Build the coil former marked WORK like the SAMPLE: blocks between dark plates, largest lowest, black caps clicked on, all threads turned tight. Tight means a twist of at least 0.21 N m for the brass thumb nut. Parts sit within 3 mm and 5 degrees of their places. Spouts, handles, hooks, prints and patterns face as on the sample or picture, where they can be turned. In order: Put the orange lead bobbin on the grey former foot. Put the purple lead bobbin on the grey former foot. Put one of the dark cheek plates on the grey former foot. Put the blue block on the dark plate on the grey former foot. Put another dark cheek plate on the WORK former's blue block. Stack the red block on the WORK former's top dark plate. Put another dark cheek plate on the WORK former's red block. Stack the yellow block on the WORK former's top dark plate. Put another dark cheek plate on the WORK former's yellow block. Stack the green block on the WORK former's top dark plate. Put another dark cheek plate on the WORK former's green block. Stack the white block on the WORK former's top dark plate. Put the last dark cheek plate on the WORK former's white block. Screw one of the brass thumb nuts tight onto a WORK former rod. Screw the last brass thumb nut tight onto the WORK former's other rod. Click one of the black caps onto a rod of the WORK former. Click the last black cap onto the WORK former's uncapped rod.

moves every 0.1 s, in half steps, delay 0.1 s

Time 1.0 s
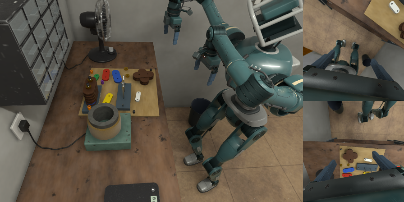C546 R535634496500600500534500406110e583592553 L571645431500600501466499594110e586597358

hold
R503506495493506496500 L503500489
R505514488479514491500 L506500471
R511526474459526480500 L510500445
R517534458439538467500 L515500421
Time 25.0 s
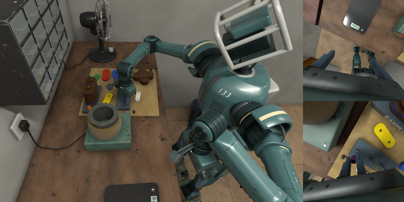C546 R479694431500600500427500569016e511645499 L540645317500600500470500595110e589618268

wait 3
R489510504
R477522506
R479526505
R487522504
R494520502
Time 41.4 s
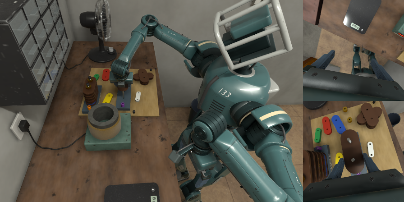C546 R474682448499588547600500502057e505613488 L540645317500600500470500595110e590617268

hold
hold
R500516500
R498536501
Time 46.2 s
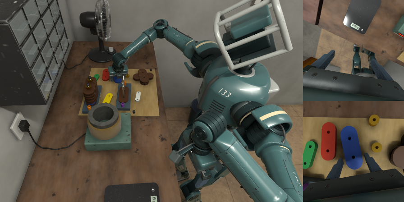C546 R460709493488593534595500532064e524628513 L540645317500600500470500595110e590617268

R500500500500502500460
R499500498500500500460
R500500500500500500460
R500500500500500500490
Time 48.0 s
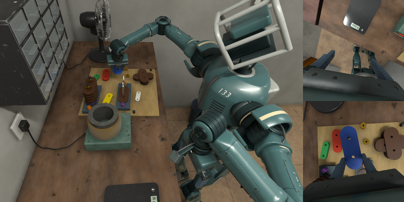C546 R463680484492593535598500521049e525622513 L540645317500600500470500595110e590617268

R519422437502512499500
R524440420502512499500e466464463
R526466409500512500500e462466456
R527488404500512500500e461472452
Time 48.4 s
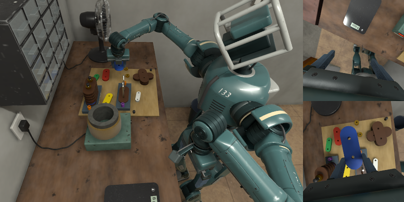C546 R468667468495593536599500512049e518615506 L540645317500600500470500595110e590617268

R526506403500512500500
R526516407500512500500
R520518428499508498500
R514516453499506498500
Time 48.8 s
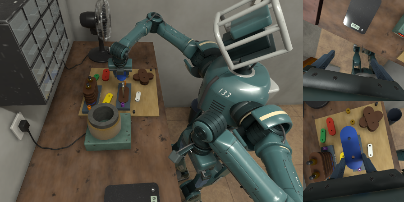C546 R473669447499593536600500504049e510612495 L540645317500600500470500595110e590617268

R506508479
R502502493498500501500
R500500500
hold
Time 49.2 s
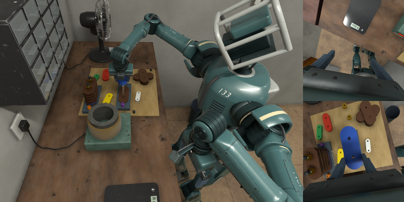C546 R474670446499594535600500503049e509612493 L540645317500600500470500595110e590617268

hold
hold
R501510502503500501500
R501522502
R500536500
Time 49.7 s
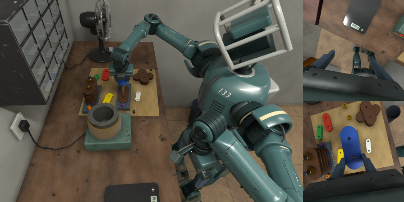C546 R474672446499593536600500503049e508613493 L540645317500600500470500595110e590618268

R498546501
R498544501
R500530500
R500516500
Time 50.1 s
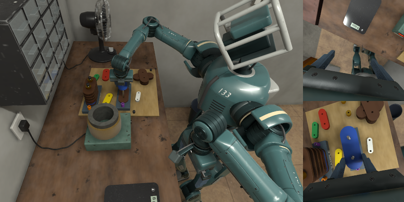C546 R474681446499593536600500503049e507617493 L540645317500600500470500595110e590618268

hold
hold
hold
R499514498
R499532498
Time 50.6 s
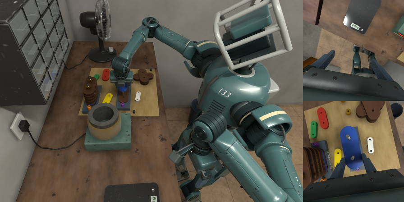C546 R474683446499593536600500503049e507617493 L540645317500600500470500595110e590618268

R500556500e494512494
R498568501
R498566501
R500556500
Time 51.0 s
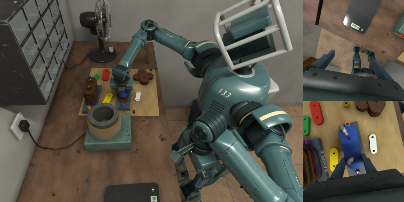C546 R474697446499593537600500503049e505621491 L540645317500600500470500595110e590618268

R500540500
R500524500500500500513
R499510498
hold
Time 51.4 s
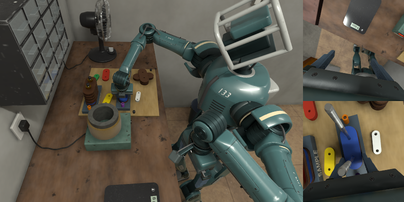C546 R474702446499593536600500503061e504624490 L540645317500600500470500595110e590618268

R498500501
hold
hold
hold
R502482499
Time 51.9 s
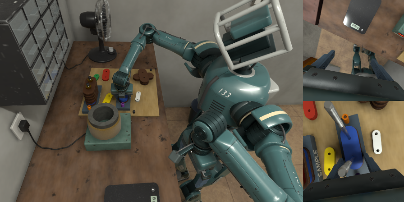C546 R474702446499593536600500503062e504624490 L540645317500600500470500595110e590618268

R502460499502498499510
R500434500
R501412502502496499500
R505400509504496501500
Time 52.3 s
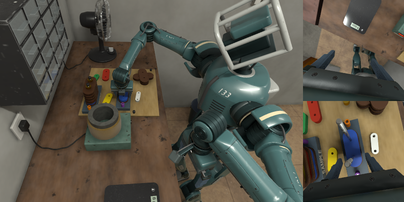C546 R474689446498593537600500505072e506619492 L540645317500600500470500595110e590618268

R512400517504494501500e521458518
R524414539504494501500
R537434559504494499500
R547462577504494499500
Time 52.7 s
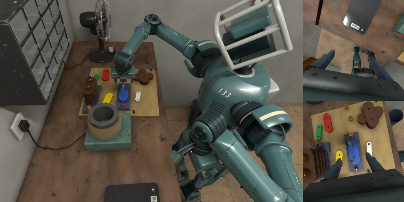C546 R478670454496592540600501509072e513613500 L540645317500600501470499595110e590617268

R550484587504494501500
R553500590504496501500
R553510590504496499500
R551528584504496499500
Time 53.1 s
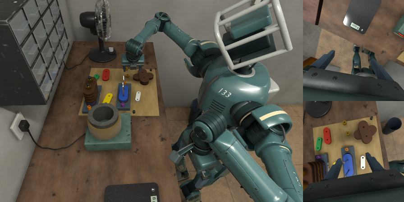C546 R488668470494591542599501513072e529621516 L540645317500600501470499595110e590617268

R548546579504494501500
R540564569506494500500
R532578557504496499500
R526586546504496499500
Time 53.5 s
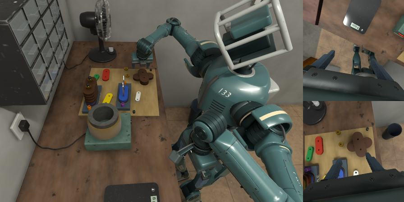C546 R498679487492589544599500517072e546632526 L540645317500600501470499595110e590617268

R523584537504496501500
R517566526503496501500
R510544518
R503522509
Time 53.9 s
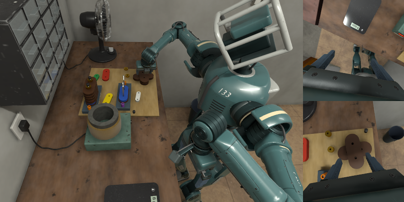C546 R503696495491588546598500520072e554635528 L540645317500600501470499595110e590617268

hold
R500500500
hold
R500500500
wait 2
R499512498
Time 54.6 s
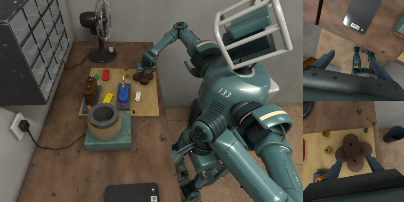C546 R503697495491588546598500520072e554636528 L540645317500600500470500595110e590617268

R501522497
R501526497
R499524498
hold
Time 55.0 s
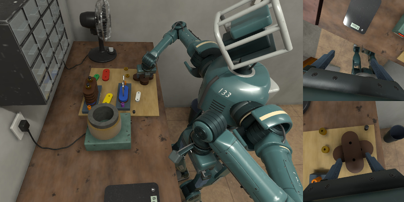C546 R503702495491588546598500520072e552635527 L540645317500600500470500595110e590617268

R500506500
hold
R500500500500500500460
R500498500500500500460
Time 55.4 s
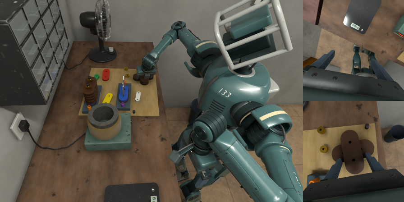C546 R503702495491588546598500520062e552635527 L540645317500600500470500595110e590617268

R500498500500500500460
R500500500500500500460
R500500500500500500490
R500500500500500500490
R500500500500500500490
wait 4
R496482493
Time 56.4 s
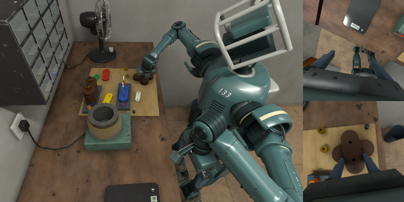C546 R503702495491588546598500520057e552635527 L540645317500600500470500595110e590617268

R490462484
R477442463500504500500
R464428444502506499500
R458420432502508499500
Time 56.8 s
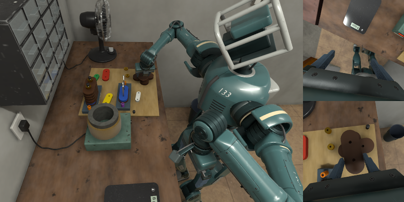C546 R498691487492588546598500517057e543632524 L540645317500600500470500595110e590617268

R457420430500508500500
R458420432500508500500
R458422432500508500500
R454430425500508500500e428446436
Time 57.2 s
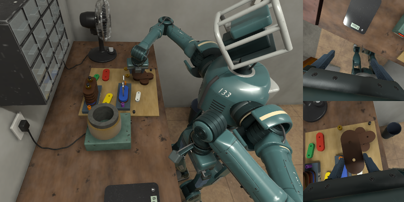C546 R488672470495588546599500510057e525623514 L540645317500600500470500595110e590617268

R450442420500508500500e432432424
R447470417500508500500e439426413
R447498417501508502500e446438408
R457516434501506502500
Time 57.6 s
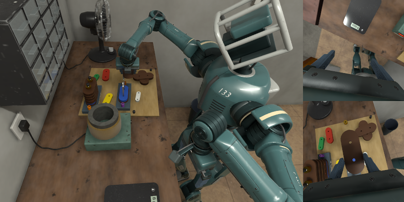C546 R476667452498588547600500504057e511608495 L540645317500600500470500595110e590617268

R473522456499504503500
R487516479498502501500
hold
hold
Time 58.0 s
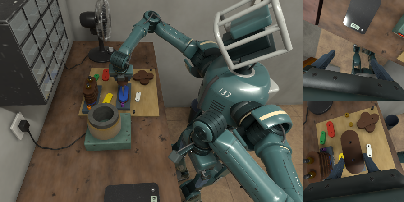C546 R474670448499588547600500503057e507608489 L540645317500600500470500596110e590617268

hold
hold
R500510500
R501522502
R499538503
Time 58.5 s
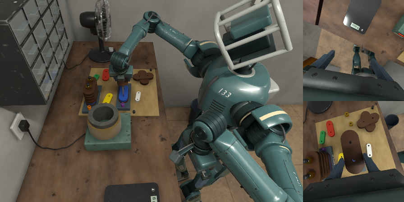C546 R474672448499588547600500503057e507609489 L540645317500600500470499595110e590617268

R498546501
R500542500
R500530500
R500518500
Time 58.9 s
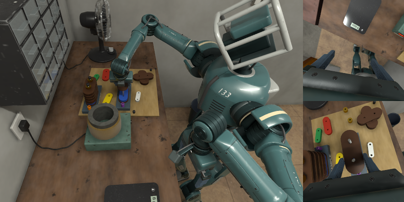C546 R474681448499588547600500503057e506612489 L540645317500600500470500595110e590617268

R500506500
hold
hold
R500512500
R500528500
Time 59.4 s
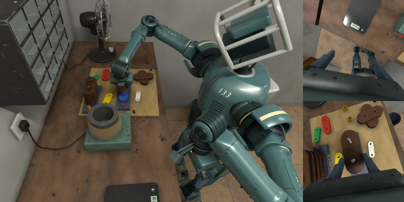C546 R474683448499588547600500503057e505613488 L540645317500600500470499595110e590617268

R500548500
R497560499
R497558499
R497546499501500502500e492512490
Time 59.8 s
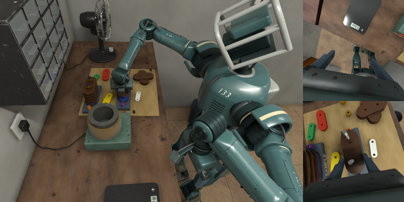C546 R474694448499588547600499503057e503618487 L540645317500600500470500595110e590617268

R498532501
R498520501500500500513
R498510501
hold
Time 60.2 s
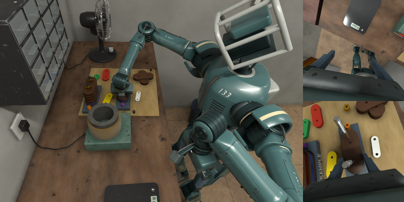C546 R474699448499588547600500502070e503620485 L540645317500600500470500595110e590618268

hold
hold
hold
R500482500
R502460499500500500483
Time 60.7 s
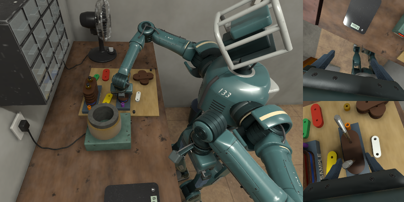C546 R474698448499588547600500502070e503619486 L540645317500600500470500595110e590618268

R502430499
R501408502500498500500
R492398513
R482402527500498500500
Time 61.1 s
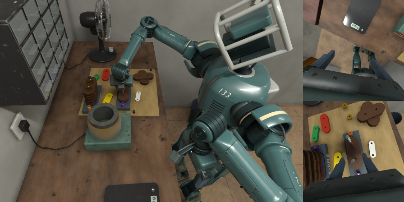C546 R473677450498588547600500504053e506612489 L540645317500600501470499595110e590618268

R466424549e527472529
R451448569500498500500
R443474582
R439492588
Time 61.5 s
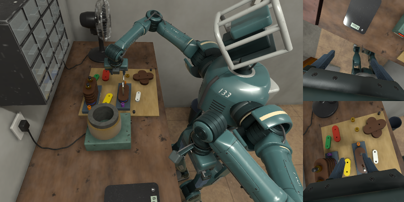C546 R464668463498588547600500505053e511609496 L540645317500600501470499595110e590618268

R437506589500498500500
R438518586
R443538580
R448556572501498502500
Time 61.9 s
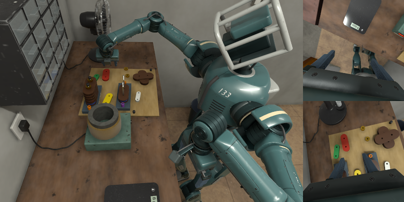C546 R449673483498589547600500505053e513613500 L540645317500600501470499595110e590618268

R457576561e491522497
R463590548501496502500e487530494
R468596538e484536489
R473592532
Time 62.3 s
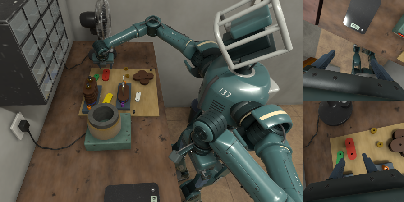C546 R443689493497588547600500507053e510620498 L540645317500600500470499595110e590618268

R480572523500498500500
R488548515e492536496
R494524506e498524501
hold
